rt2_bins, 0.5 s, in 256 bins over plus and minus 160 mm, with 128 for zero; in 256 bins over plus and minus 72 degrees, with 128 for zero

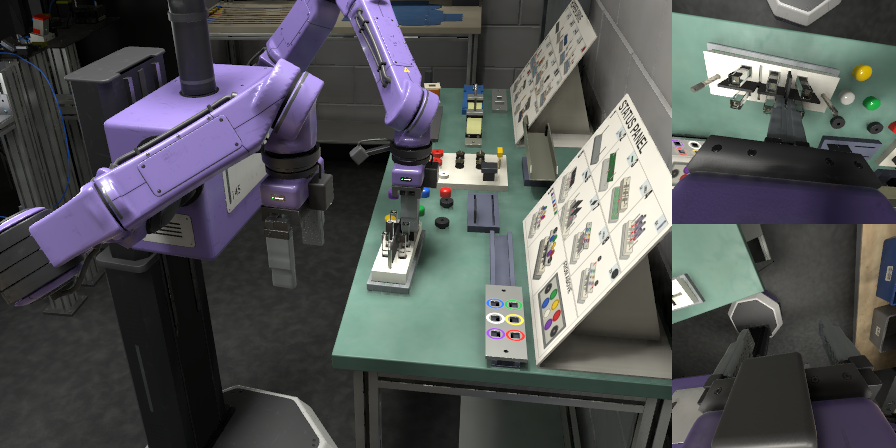R 361 -340 202, 0 0 -100, 0 -100 0, 94. L 430 2 73, 0 0 -100, -7 100 0, 2. Camera 662 -1039 672, -29 82 -49, 95 31 -4

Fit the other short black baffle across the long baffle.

0 128 128 128 128 128 128 0 128 128 128 128 128 128 234
